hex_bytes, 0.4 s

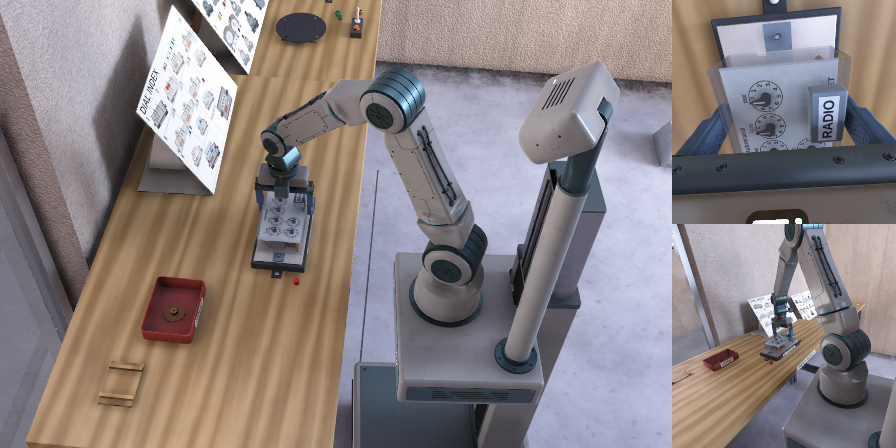R -97 1424 1297, 1 100 0, 100 -1 -10, 104. Base. Camera 1489, 1 75 66, 100 -2 0

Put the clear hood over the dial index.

8017FA802800800800000800800800
